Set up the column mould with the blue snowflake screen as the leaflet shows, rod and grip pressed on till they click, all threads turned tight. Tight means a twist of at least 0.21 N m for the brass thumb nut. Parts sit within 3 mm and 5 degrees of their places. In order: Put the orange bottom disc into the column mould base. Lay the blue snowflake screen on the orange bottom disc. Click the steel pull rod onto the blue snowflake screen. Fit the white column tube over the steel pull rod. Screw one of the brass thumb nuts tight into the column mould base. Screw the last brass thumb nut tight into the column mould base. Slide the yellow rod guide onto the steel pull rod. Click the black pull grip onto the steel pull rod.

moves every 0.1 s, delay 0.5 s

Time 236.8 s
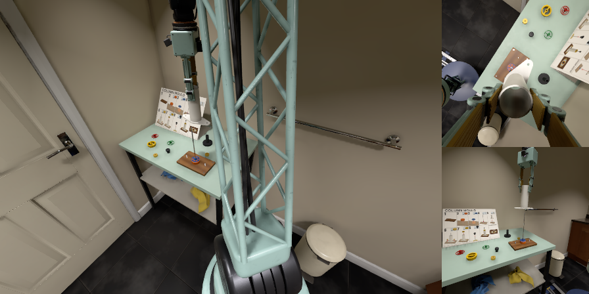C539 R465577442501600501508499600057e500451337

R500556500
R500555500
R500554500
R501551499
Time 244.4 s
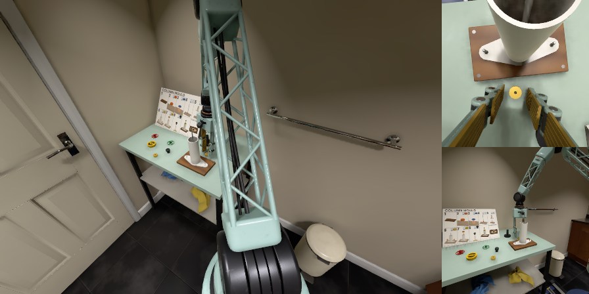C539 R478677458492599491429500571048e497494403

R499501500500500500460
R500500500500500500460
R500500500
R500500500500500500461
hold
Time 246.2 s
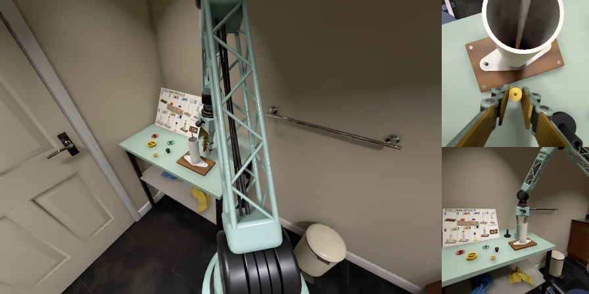C539 R479670453489599495449499586026e499487396

R501497480499519500500
R501498479499518500500
R500499479499517500500
R498500480499514500500
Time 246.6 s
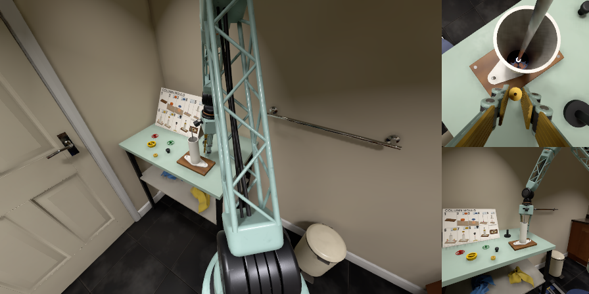C539 R480666444488599499478499598026e500479388

R496503484499512500500
R495505491499508500500
R495505497498504500500
R496503500
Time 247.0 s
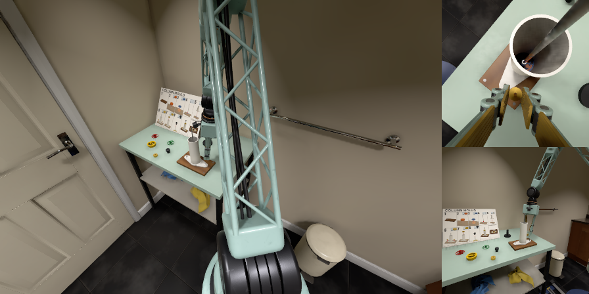C539 R480665435488599502506499600026e500475382

R498502501
hold
R500500500501500500500
hold
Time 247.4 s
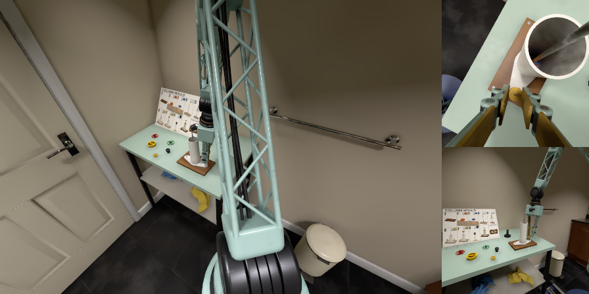C539 R478666431488599503519500598026e498475381

hold
hold
R501501500
R500502500
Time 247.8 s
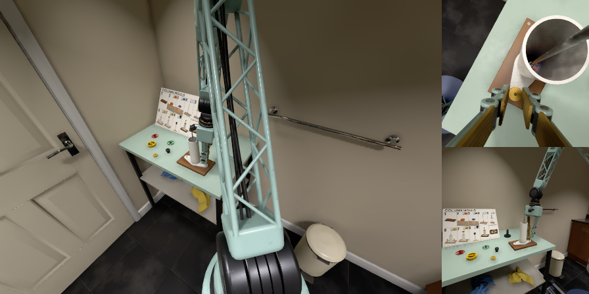C539 R478667431488599502519500598026e498475382

R500504500
R500505500
R500505500
R500505500
R500505500
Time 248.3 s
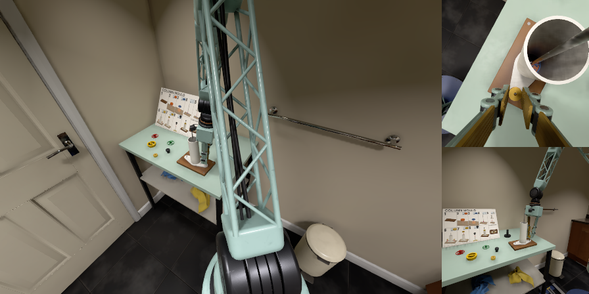C539 R478667431488599502519500598026e498476382

R500505500
R500505500
R500505500
R500505500
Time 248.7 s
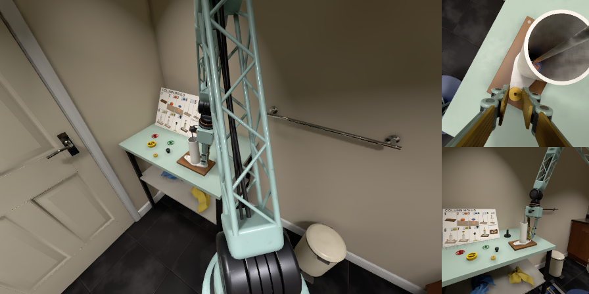C539 R478669431488599502519500598026e497477384

R500505500
R500500500
hold
hold
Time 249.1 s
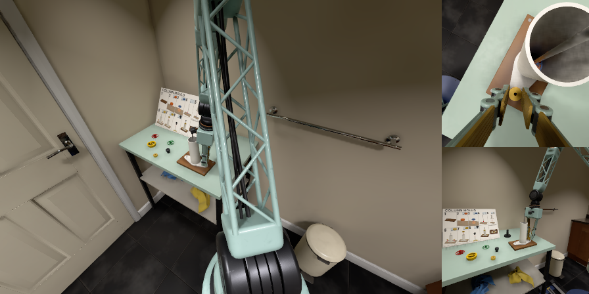C539 R478672431488599502519500598026e497479386

hold
hold
hold
R500500500500507500500
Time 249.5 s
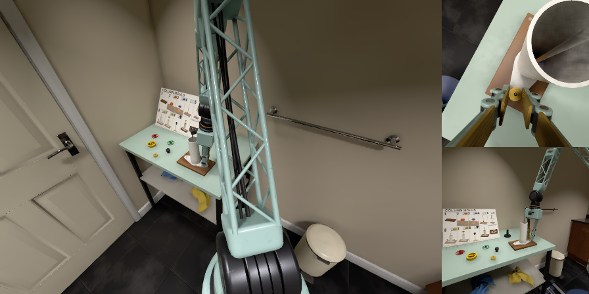C539 R478673431488599502519500598025e497479386

R500500500500513500500
R500500500500515499500
R500500500499515499500
R500500499500516501500
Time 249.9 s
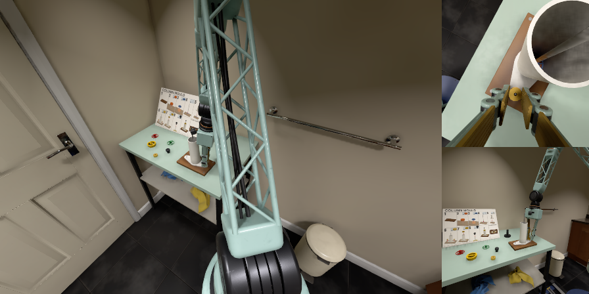C539 R478673431488599502519500598025e497479386

R500500500500515502510
R500500500499509499505
hold
hold
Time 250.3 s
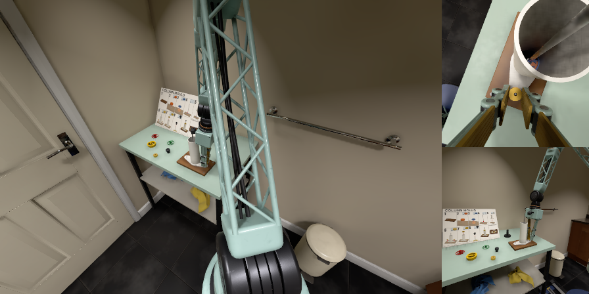C539 R478673431491599504536499593025e496478385

R501501499
R503501496
R506501493
R507501492
